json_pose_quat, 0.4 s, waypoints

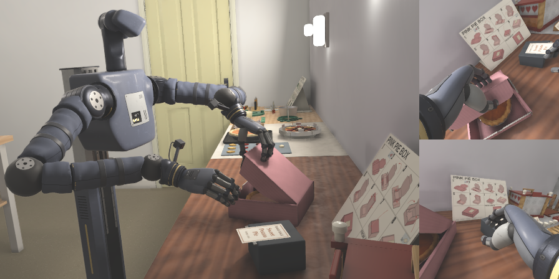R 545 -268 930, 60 39 -70, 79 -42 45, 30, tips 15 24 124, 21 69 125, 5 69 125, -12 70 121, -28 72 110. L 560 -67 981, 7 -22 -97, -98 19 -12, 47, tips 15 -16 124, 21 -78 126, 4 -78 125, -12 -78 121, -28 -80 109. Base. Camera 872 -1203 1298, -36 91 -21, 93 36 -7
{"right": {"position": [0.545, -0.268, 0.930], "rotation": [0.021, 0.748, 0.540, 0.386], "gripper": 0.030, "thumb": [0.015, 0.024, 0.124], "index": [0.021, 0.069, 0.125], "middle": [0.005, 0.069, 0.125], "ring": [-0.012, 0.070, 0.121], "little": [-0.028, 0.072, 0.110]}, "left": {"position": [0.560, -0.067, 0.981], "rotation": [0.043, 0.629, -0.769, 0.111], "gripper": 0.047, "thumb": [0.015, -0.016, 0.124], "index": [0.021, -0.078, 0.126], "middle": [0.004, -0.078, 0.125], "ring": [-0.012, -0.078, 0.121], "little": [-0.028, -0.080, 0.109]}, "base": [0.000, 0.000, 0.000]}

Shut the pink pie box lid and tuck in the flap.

{"right": {"position": [0.547, -0.322, 0.938], "rotation": [0.083, 0.670, 0.647, 0.356], "middle": [0.005, 0.068, 0.125], "little": [-0.027, 0.072, 0.110]}, "left": {"position": [0.550, -0.064, 0.958], "rotation": [0.003, 0.638, -0.754, 0.156], "gripper": 0.032, "thumb": [0.016, -0.024, 0.123], "index": [0.021, -0.079, 0.126], "middle": [0.004, -0.069, 0.123]}}
